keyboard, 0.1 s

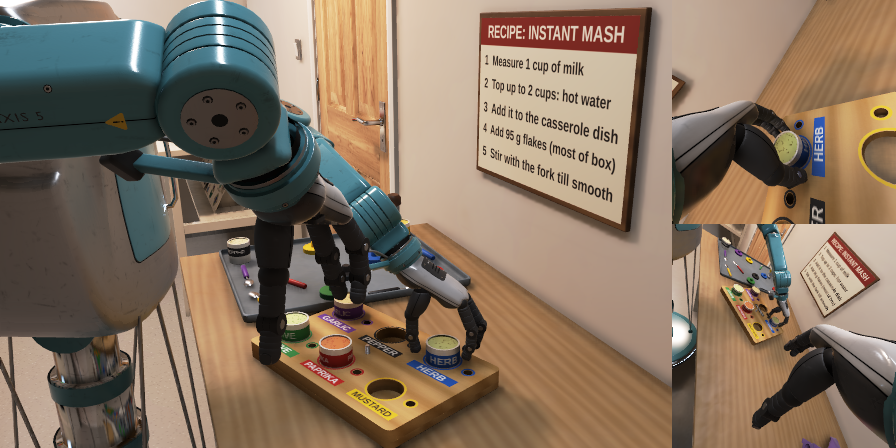R -30 227 472, 0 100 0, 48 0 88, 96, tips 15 -12 123, 21 106 124, 4 106 125. L 135 477 864, 0 100 0, -97 -1 24, 60, tips 15 -9 125, 24 -84 125, 7 -84 125. Base. Camera 530, -1 31 95, 100 5 0

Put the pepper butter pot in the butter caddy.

L> a5 r12 w14 e3
